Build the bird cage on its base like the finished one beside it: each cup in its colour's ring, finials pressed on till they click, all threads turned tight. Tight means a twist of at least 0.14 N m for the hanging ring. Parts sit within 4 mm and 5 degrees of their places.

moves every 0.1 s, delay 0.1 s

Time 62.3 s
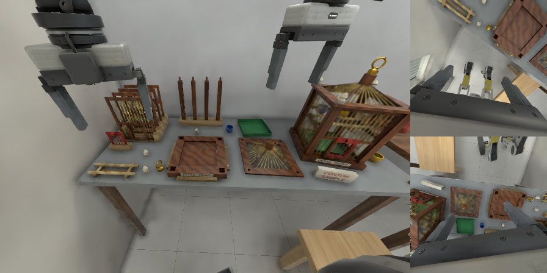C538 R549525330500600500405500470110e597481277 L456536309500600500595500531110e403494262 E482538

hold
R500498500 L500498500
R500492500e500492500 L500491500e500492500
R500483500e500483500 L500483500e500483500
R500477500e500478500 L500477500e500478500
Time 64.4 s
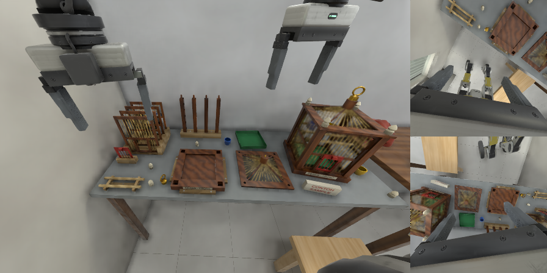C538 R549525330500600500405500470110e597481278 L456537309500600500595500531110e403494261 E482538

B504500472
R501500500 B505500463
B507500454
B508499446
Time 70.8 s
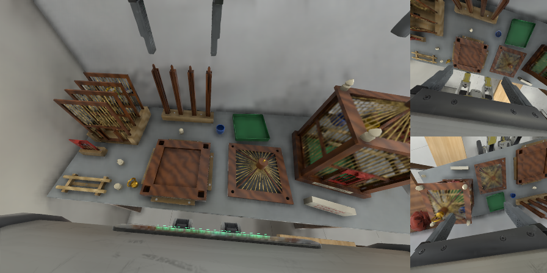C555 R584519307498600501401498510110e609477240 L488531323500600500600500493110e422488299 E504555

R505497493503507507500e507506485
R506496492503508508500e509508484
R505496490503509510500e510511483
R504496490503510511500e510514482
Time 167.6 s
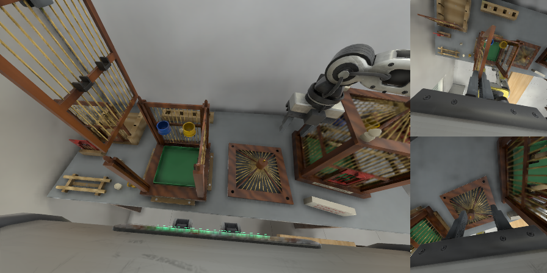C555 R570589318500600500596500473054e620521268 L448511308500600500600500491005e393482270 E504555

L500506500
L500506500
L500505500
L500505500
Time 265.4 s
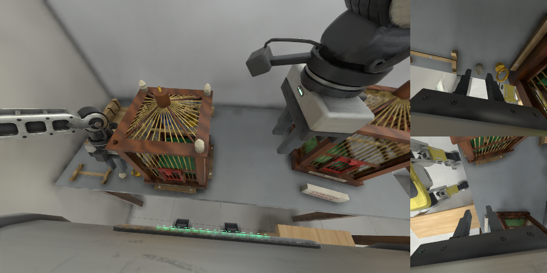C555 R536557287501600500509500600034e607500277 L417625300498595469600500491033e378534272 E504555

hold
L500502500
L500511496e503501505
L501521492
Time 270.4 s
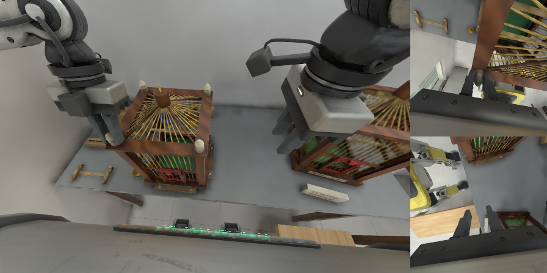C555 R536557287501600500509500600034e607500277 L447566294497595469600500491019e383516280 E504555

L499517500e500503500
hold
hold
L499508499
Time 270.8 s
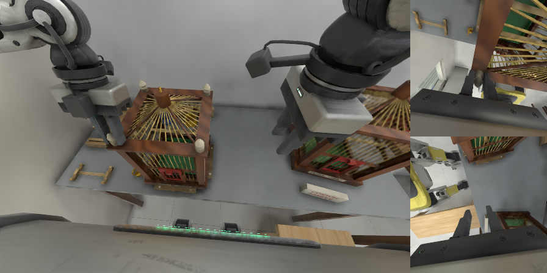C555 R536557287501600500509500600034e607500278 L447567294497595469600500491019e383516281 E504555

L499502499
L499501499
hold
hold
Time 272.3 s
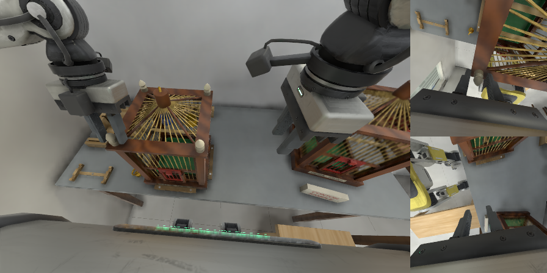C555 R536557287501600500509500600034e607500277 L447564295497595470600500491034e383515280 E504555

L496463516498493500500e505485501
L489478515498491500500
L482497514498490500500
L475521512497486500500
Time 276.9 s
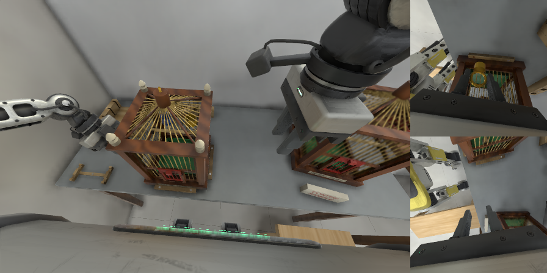C555 R536557287501600500509500600034e607500277 L430607314552585489521500598037e373530262 E504555

L502444538500471500500
Re499500500 L504444537500470500500e500488500
L506443536500468500500
L509442534500467499500
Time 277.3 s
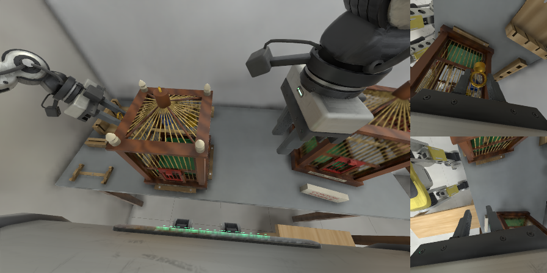C555 R536557287501600500509500600034e607500277 L431579333550585515472500596037e373524260 E504555

L512442531500466499500
L515442529500466500500
L518442526500466500500
L523443521500466499500e517469527
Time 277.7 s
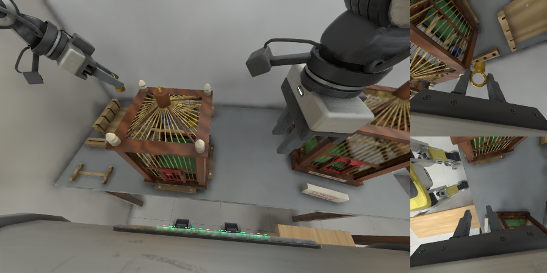C555 R536557287501600500509500600034e607500277 L436557345539585535434499575037e375520266 E504555

L527444514500466499500
L533448505500467500500
L539455495500468500500
L543466480500469499500
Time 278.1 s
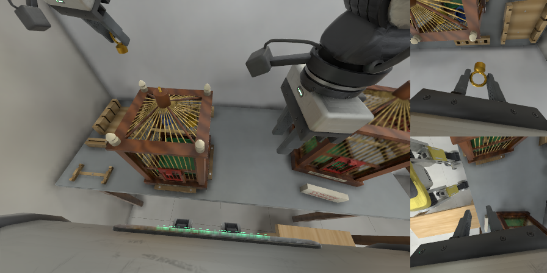C555 R536557287501600500509500600034e607500277 L447533351518585550406500534037e385505278 E504555

L543480466500471499500e537460514
L538497455500473499500
L531511449500475499500
L523520450500478499500
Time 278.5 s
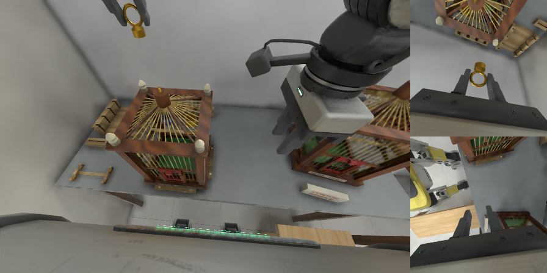C555 R536557287501600500509500600034e607500277 L467525335493584553401500487037e404485286 E504555

L516523455499482500500
L509524470499489500500e517491504
L504522486499495499500e508498504
L501517496e502502504
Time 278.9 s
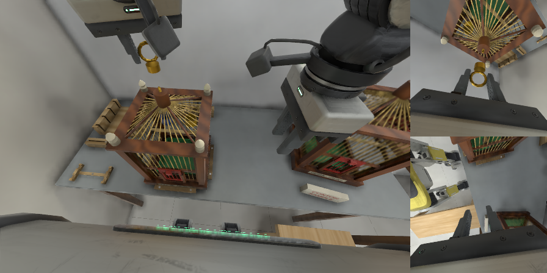C555 R536557287501600500509500600034e607500277 L473533319481584551406500466037e411481288 E504555

L500510499
L500505500
L500502500
L500501500
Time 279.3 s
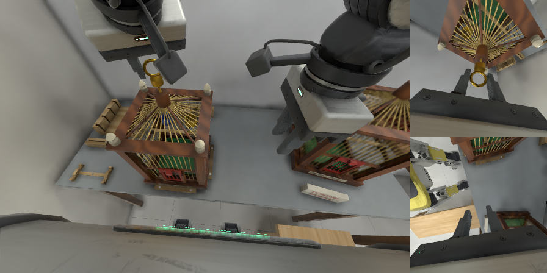C555 R536557287501600500509500600034e607500277 L473538318481585550406500465037e412482289 E504555

hold
hold
hold
L500502500499500500500
L500505500498500499500
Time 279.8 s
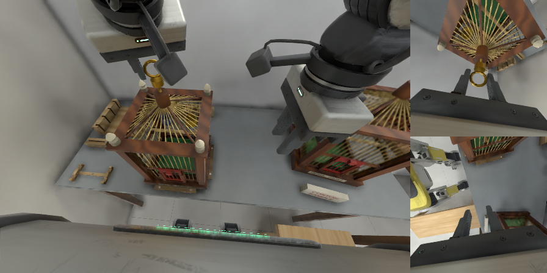C555 R536557287501600500509500600034e607500277 L473538318482585550406500465037e412482289 E504555

L500506500
L500506499
L500505499
L500505500
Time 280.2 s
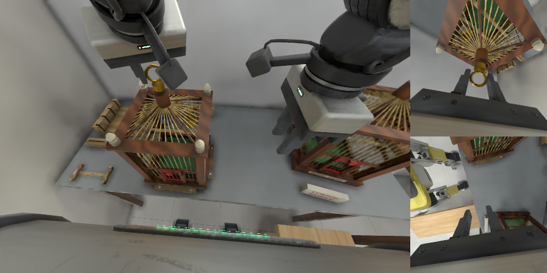C555 R536557287501600500509500600034e607500277 L473541318482586548406500465037e412483290 E504555

L500506500
L500506500
L500500500
hold
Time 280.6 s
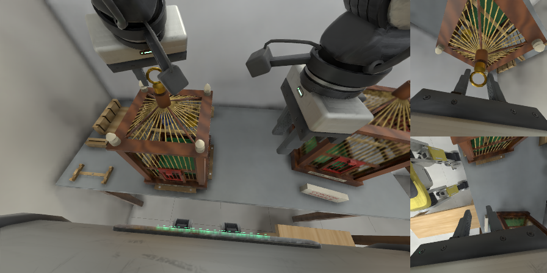C555 R536557287501600500509500600034e607500277 L473542318482586549406500465037e412483291 E504555

hold
hold
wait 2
L500500500500500500515
hold
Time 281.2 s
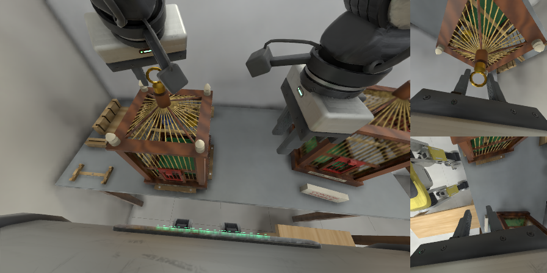C555 R536557287501600500509500600034e607500277 L473542318482586548406500465037e412484290 E504555

hold
hold
L500500500499497499500
L499500500498488496500
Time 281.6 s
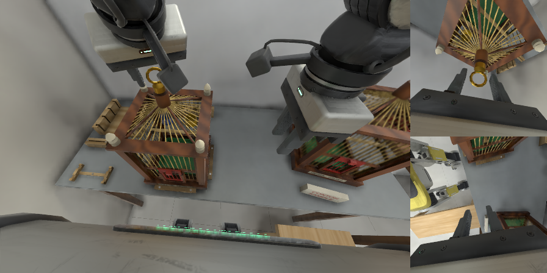C555 R536557287501600500509500600034e607500277 L473542318482586548406500465052e412484290 E504555

L499501499496478492500
L499502499495471489500
L499502499495468488500
L499501499495467488500
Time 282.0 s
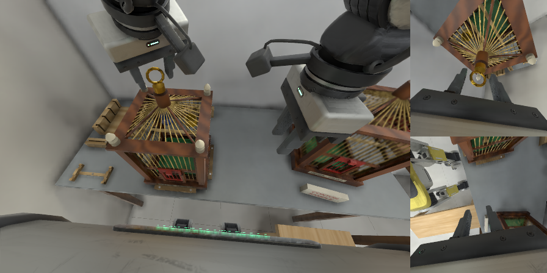C555 R536557287501600500509500600034e607500277 L473542318479590538421507439052e413484291 E504555

L500501499494466488500e500500500
L500501499494466488500
L501500499495467488500
L501501499495467488500
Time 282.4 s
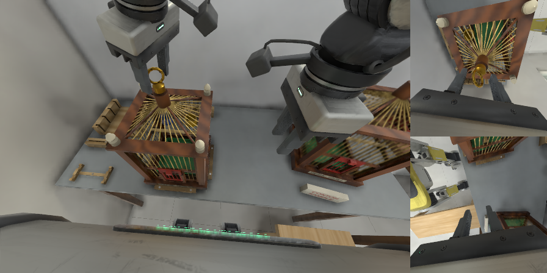C555 R536557287501600500509500600034e607500277 L473543317481596520463511408052e413485292 E504555

L501501500495468489500
L502500500495472490500e494498494
L502500499495476491500e501476480
L502500499497480493500e508464472
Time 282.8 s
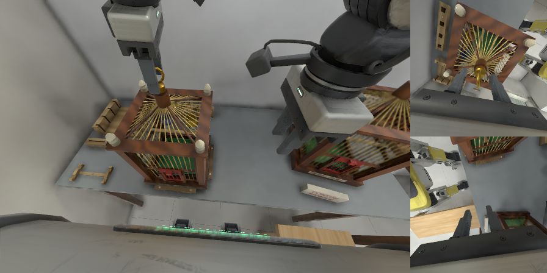C555 R536557287501600500509500600034e607500277 L474543317494600504515505401052e410482288 E504555

L501499500498484494500e511469475
L500500501498490496500
L500500501e503494494
Le502497497
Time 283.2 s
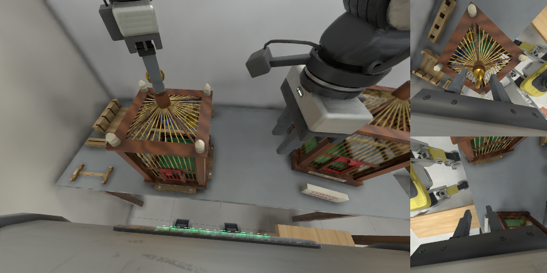C555 R536557287501600500509500600034e607500277 L474543317500600500535500406052e413474281 E504555

hold
L500500500501500500460
L500500500500500500460
L500500500500500500460
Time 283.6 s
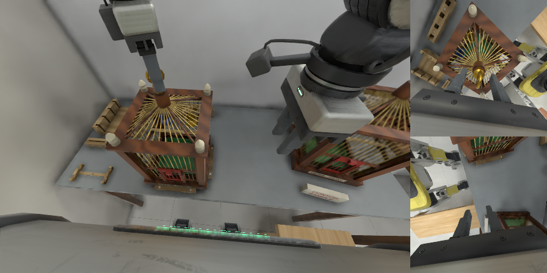C555 R536557287501600500509500600034e607500277 L474543317501600500535500406046e413473280 E504555

L500500500500500500485
hold
hold
L500500500500501500500
L500500500500516501500
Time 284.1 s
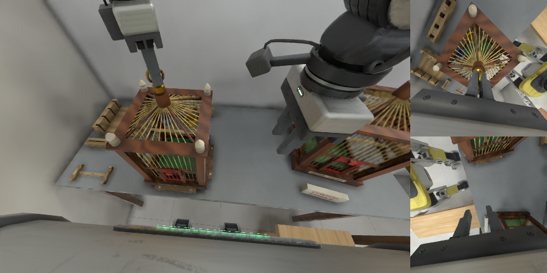C555 R536557287501600500509500600034e607500277 L474543317501600500535500406005e413473280 E504555

L500500500500537501500
L499501500500549500500
L500501500500552500500
L500501500501552501500
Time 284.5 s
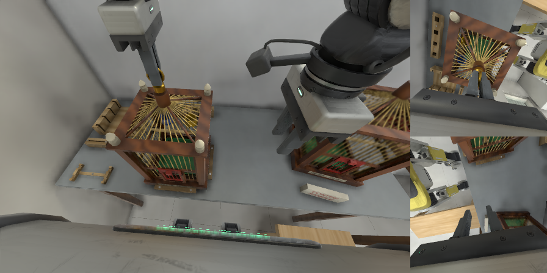C555 R536557287501600500509500600034e607500277 L474543317501600500480500402005e410479285 E504555

L500501501501552500500
L500501501501552500500e496511507
L500501501501552500500
L500501500501552500500
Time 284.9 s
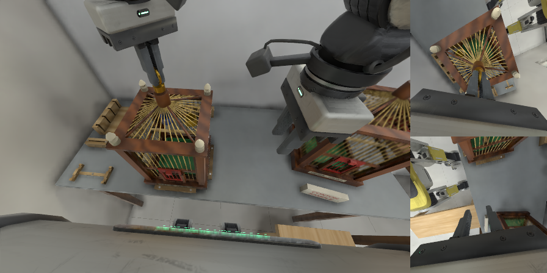C555 R536557287501600500509500600034e607500277 L474543317500600500423500436005e408483287 E504555

L500501501501552500500
L500501501501552500500
L500501501501553500500e497509505
L500501501501553500500
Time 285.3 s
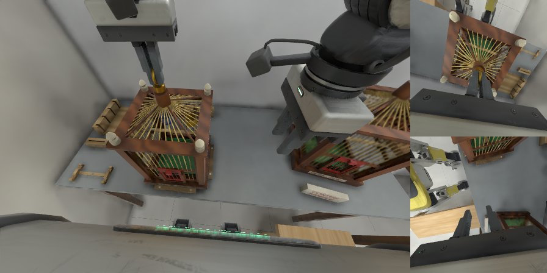C555 R536557287501600500509500600034e607500277 L474543317500600499400500509005e407489291 E504555

L501501500501552500500
L501501500501541499500
L501501501501528499500
L501501501501520499500
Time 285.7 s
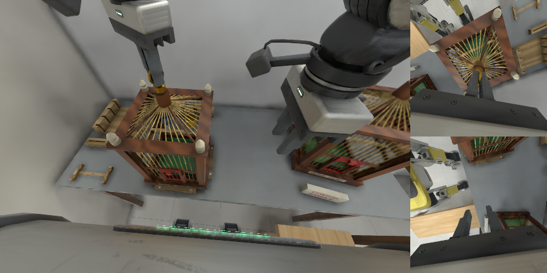C555 R536557287501600500509500600034e607500277 L474543317500600500435500576005e406493294 E504555

L501501501501517499500
L501501500501517499500e499501500
L501501500501518499500
L501502500501528499500
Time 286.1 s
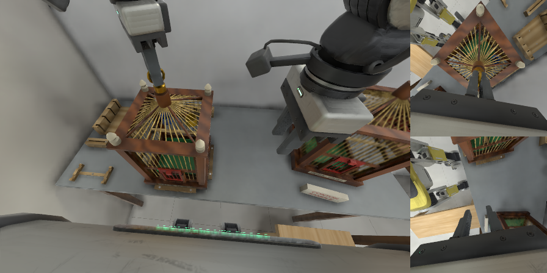C555 R536557287501600500509500600034e607500277 L474543317499600500455500589005e406494294 E504555

L501502501500541499500
L500502501500549499500
L500502500500552499500e498509503
L501502500500553499500
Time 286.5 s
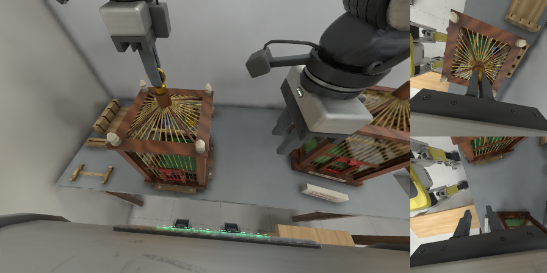C555 R536557287501600500509500600034e607500277 L474543317500600500509500600005e406498296 E504555

L501502500500552499500
L501502500500552500500
L500502500500553500500e500508503
L500502500500553500500
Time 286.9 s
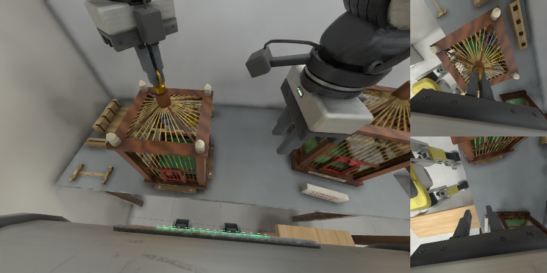C555 R536557287501600500509500600034e607500277 L474543317500600501577500564005e406502298 E504555

L500502499500552500500
L501502500500552500500
L501502500500552500500e501506503
L500502500500542500500
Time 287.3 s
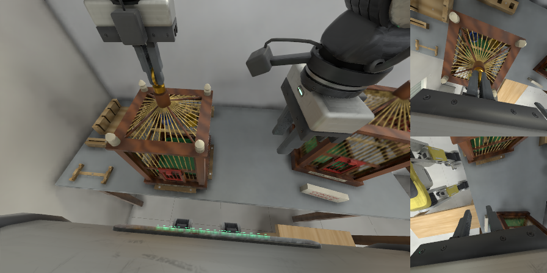C555 R536557287501600500509500600034e607500277 L474543317500600501600500491005e406505299 E504555

L500502499500528500500
L500502500500520500500
L500502500500518500500
L500502500500517500500
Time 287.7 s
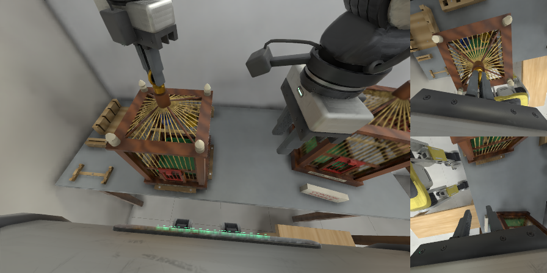C555 R536557287501600500509500600034e607500277 L474543317500600500584500445005e406507300 E504555

L500502499500518500500
L500502500500528500500
L500502500500541501500
L500503500500534500500e502504502
